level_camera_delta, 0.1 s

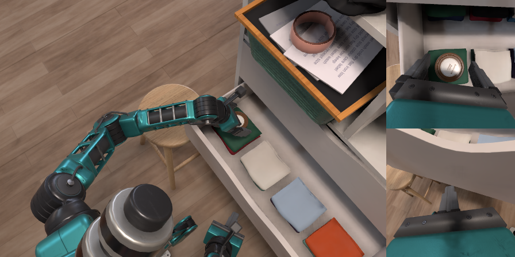R 57 1029 140, 34 67 66, 89 0 -46, 0. L 88 1004 450, 49 84 21, 39 0 -92, 94. Camera 1721, -6 92 39, 100 6 0

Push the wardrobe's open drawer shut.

R500500500500500500501 L500494500
